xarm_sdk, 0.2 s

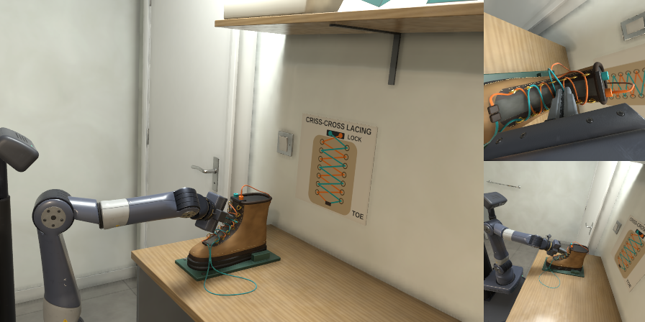R 561 -15 153, 85 31 -43, 44 6 90, 3. Base. Camera -205 -1167 642, 56 80 -21, 83 -56 6
arm.set_servo_cartesian([560.5, -14.7, 153.5, 115.7, -4.8, 108.0])
arm.set_gripper_position(25)
base.move(0.0, 0.0, 0.0)

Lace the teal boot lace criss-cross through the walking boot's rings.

arm.set_servo_cartesian([565.3, -18.8, 152.1, 115.5, -3.2, 99.5])
arm.set_gripper_position(2)
base.move(0.1, 0.0, 0.0)
